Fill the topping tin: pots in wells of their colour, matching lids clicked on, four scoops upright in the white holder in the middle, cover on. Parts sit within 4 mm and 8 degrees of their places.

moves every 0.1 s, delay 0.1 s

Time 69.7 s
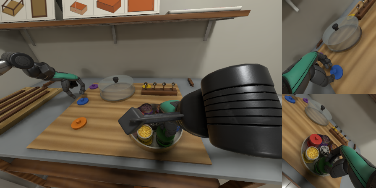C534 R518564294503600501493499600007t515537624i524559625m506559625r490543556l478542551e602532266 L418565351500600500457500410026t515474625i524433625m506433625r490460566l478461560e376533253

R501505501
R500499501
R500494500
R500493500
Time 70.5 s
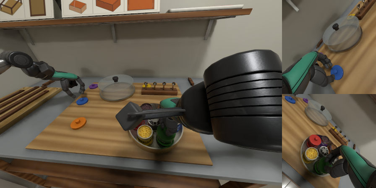C534 R518561293504600501493500600007t515537624i524559625m507558625r490543556l478542551e602530265 L418565350500600500457500410026t515474625i524433625m506433625r490460566l478461560e376533252

R500496500
R500493500
R500491500
R500492500
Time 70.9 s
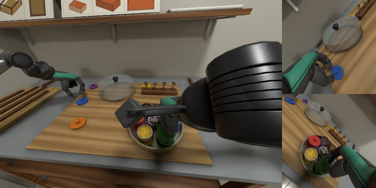C534 R518559293504600501493499600007t515537624i524559625m507558625r490543556l478542551e602529265 L418565350500600500457500410026t515474625i524433625m506433625r490460566l478461560e376533252

R500494500
hold
hold
hold
R501506499500500501500
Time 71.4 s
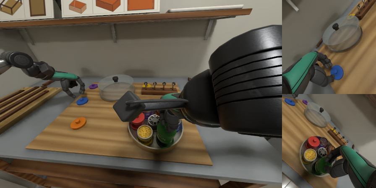C534 R518558293504600501493499600007t515537624i524559625m507558625r490543556l478542551e601528266 L418565350500600500457500410026t515474625i524433625m506433625r490460566l478461560e376533252

R501511499499500503500
R501512499
R500511500499500502500
R500509500
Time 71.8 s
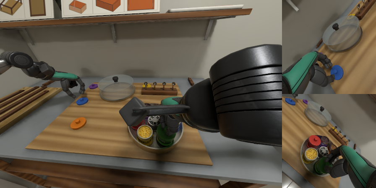C534 R518561293501600500493500600007t515537624i524559625m507558625r490543556l478542551e603531264 L418565350500600500457500410026t515474625i524433625m506433625r490460566l478461560e376533252

R500509500
R500510499
R501513500
R501515500
